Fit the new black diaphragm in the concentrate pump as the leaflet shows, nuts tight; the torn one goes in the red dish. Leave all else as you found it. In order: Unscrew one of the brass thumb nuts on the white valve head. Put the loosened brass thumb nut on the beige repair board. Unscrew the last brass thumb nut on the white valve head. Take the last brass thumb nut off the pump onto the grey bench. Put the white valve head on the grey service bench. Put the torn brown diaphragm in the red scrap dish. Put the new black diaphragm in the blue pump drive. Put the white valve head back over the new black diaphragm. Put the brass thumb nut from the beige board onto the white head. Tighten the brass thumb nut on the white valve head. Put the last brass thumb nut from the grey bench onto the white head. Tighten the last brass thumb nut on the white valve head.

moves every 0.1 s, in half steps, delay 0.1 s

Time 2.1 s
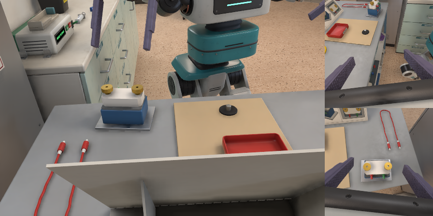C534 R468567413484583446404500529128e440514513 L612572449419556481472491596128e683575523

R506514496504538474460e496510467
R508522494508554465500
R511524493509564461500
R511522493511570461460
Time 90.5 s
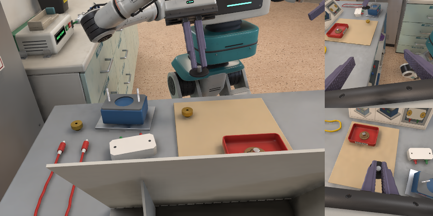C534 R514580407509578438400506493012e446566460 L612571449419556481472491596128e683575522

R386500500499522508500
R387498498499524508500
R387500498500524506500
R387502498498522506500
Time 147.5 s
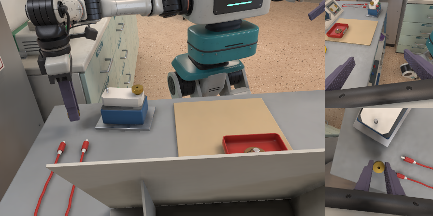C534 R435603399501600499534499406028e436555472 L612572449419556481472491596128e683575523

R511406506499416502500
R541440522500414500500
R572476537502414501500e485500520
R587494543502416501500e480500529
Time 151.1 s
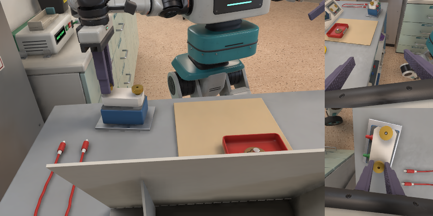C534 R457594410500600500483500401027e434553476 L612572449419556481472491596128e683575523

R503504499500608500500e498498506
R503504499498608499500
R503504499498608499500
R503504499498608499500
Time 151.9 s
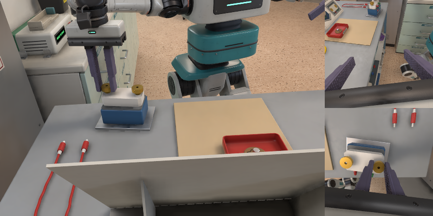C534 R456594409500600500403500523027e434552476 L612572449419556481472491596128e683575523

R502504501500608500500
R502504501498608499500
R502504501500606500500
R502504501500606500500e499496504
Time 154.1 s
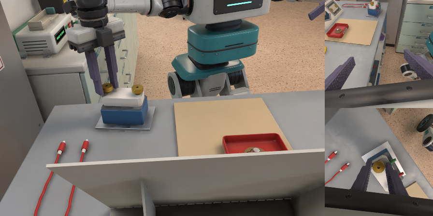C534 R456594410500600500567500574036e433553476 L612572449419556481472491596128e683575523

R500498500500394500500
R500500500500394500500
R500500500500394500500
R500500500500394500500
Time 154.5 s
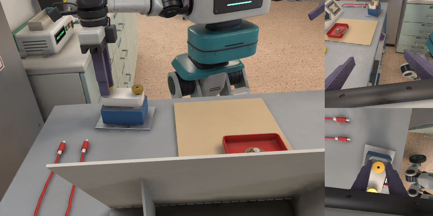C534 R456594410500600500493500600036e433553476 L612572449419556481472491596128e683575523

R500500500500394500500
R500500500500394500500e498498506
R500500500500394500500
R501498498500394500500
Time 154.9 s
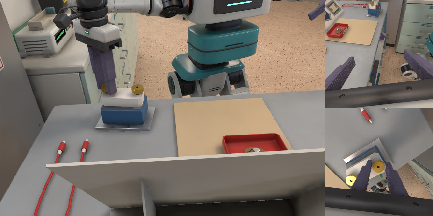C534 R456594410500600500423500563036e433553476 L612572449419556481472491596128e683575523

R500500500500394500500
R500500500500394500500
R500500500500394500500
R500500500500394500500e499496502
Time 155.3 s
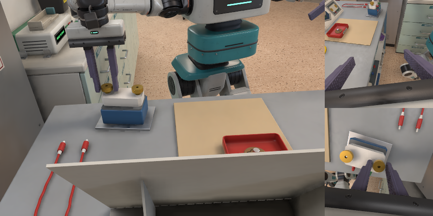C534 R456594410500600500401500487036e433553476 L612572449419556481472491596128e683575523

R500500500500394500500
R501500498500394500500
R500500500500394500500
R500500500500394500500
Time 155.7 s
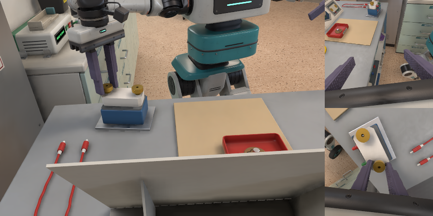C534 R457594410500600500442500418036e433553476 L612572449419556481472491596128e683575523

R500500500500396500500
R500500500502396501500e503492499
R498500499502394501500
R501498498500394500500
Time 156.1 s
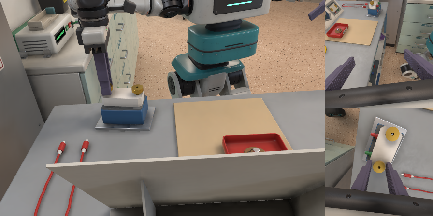C534 R456594410500600500519500402036e433553476 L612572449419556481472491596128e683575523

R500500500500394500500
R500500500500394500500
R500500500500394500500
R500500500500394500500
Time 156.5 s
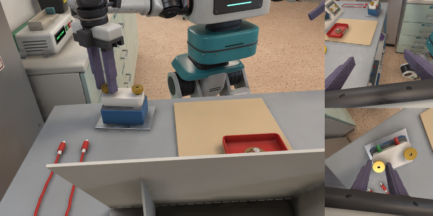C534 R457594410500600500585500447036e434553476 L612572449419556481472491596128e683575523

R500500500500394500500e499496502
R500500500500418500500
R500500500500462500500
hold
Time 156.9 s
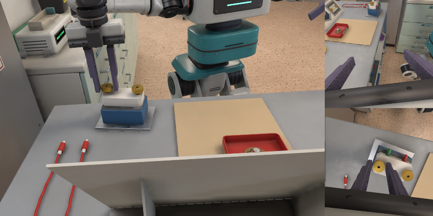C534 R457594410501600500599500511036e433553476 L612572449419556481472491596128e683575523

R500500500
R500500500500500500485
hold
hold
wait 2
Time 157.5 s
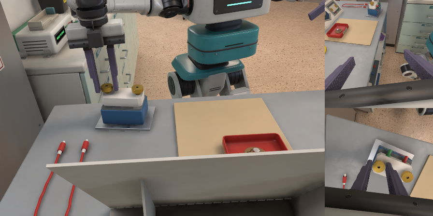C534 R456594410500600500599500513036e433553476 L612572449419556481472491596128e683575523

hold
R500500500500524500500
R500500500500568500500
R500500500500598500490
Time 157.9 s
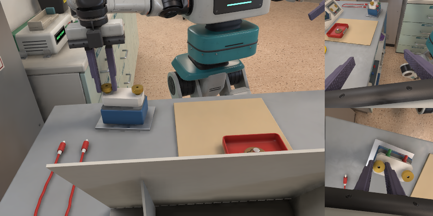C534 R456594410500600500600500505029e433553476 L612572449419556481472491596128e683575523

R500500500500606500500
R500500500500606500500
R500500500500606500500e500494500
R500500500500606500500
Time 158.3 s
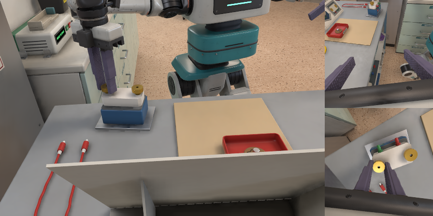C534 R456594410500600500575500433029e433554476 L612572449419556481472491596128e683575523

R500500500500606500500
R500500500500606500500
R500500500500606500500
R500500500500606500500
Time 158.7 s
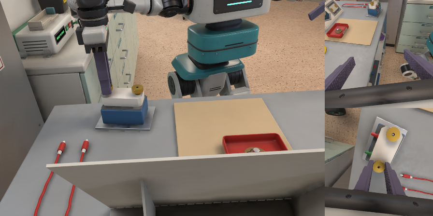C534 R456594410500600500502500400029e433553476 L612572449419556481472491596128e683575523

R500500500500606500500e502492501
R500500500500606500500
R500500500500606500500
R500500500500606500500
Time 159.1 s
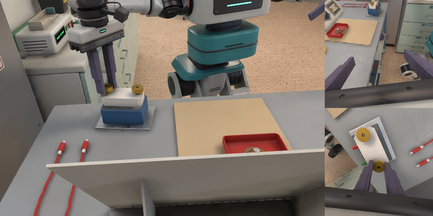C534 R456594410500600500429500430029e434552476 L612572449419556481472491596128e683575523

R500500500500606500500
R500500500500606500500
R500500500498606499500
R500500500498606499500e499492502
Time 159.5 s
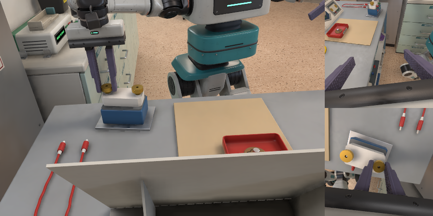C534 R456594410500600500400500504029e434553476 L612572449419556481472491596128e683575522

R500500500500606500500
R500500500500606500500
R500500500500606500500
R500500500500606500500
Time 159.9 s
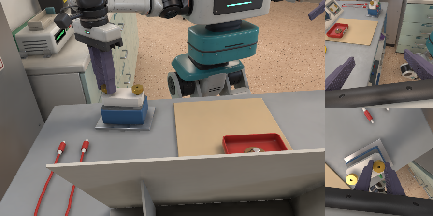C534 R456594410500600500434500576029e434552476 L612572449419556481472491596128e683575522

R500500500500606500500
R500500500500606500500
R500500500500606500500
R500500500500606500500e499494504
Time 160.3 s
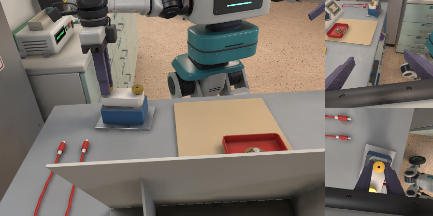C534 R456594410500600500510500599029e434553476 L612572449419556481472491596128e683575522

R500500500500606500500
R500500500500582500500
R500500500500540500500
hold
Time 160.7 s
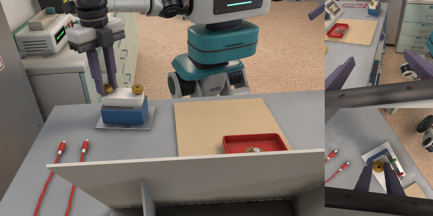C534 R456594410500600500575500566029e434552476 L612572449419556481472491596128e683575523

hold
R500500500500498500514
R500500500500498500507
hold
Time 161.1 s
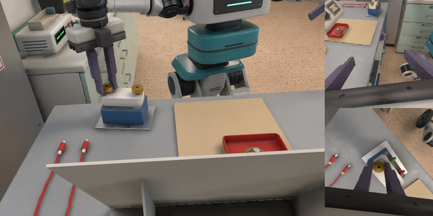C534 R456594410500600500578500563029e434552476 L612572449419556481472491596128e683575523

hold
hold
hold
R500500500500494500500
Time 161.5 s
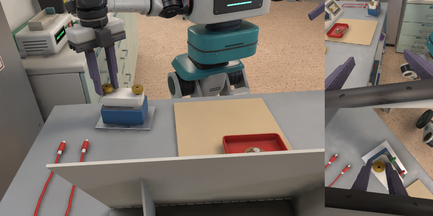C534 R456594410500600500577500563036e434552476 L612572449419556481472491596128e683575523

R500500500500456500500
R500500500500414500500
R500500500500396500500
R500500500500394500500
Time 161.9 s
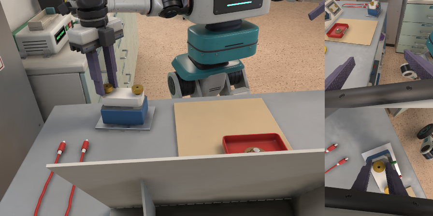C534 R457594410500600500552500585036e434552476 L612572449419556481472491596128e683575523

R500500500500394500500
R500500500500394500500e499496504
R500500500500394500500
R500498500498394499500
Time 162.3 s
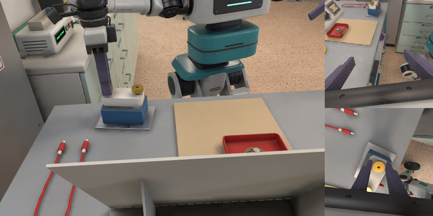C534 R456594410500600500473500596036e434552476 L612572449419556481472491596128e683575523

R500500500500394500500
R500500500500394500500
R500500500500394500500
R500500500500394500500e499498504
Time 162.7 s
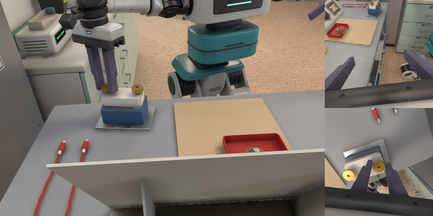C534 R457594410500600500411500546036e433553476 L612572449419556481472491596128e683575523

R501500498500394500500
R501500498500394500500
R500500500500394500500
R499500502500394500500
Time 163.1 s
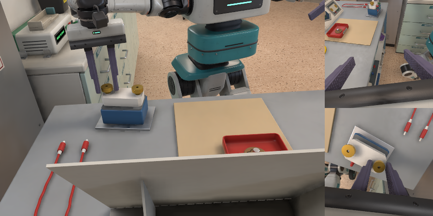C534 R457594409500600500406500467036e434553476 L612572449419556481472491596128e683575523

R500500500500394500500
R500500500500394500500e499496504
R500500500500394500500
R500498500500394500500
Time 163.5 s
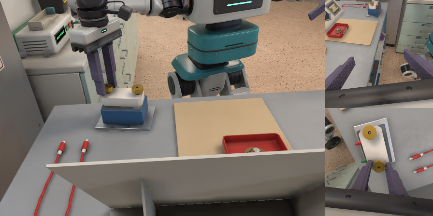C534 R456594410500600500460500408036e433553476 L612572449419556481472491596128e683575523

R500500500502394501500
R500500500500394500500
R500500500500394500500
R500502500500394500500e499498504
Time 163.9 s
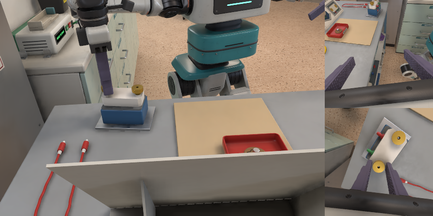C534 R457594410500600500540500408036e433553476 L612572449419556481472491596128e683575523

R500500500500394500500
R500498500500394500500
R500500500500394500500
R500500500500400500500
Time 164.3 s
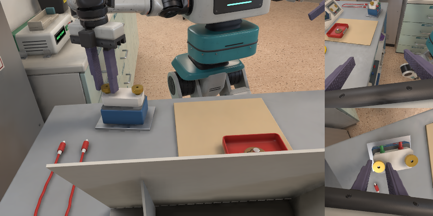C534 R457594410500600500594500466036e433553476 L612572449419556481472491596128e683575523

R500500500499438502500
hold
R500500500500498500500
R500500500500500500485
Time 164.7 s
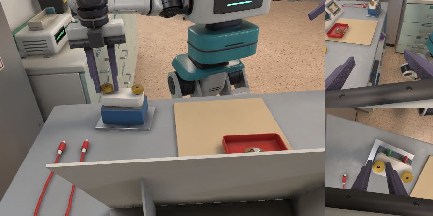C534 R457594410500600500599500514036e433553476 L612572449419556481472491596128e683575523

hold
hold
hold
hold
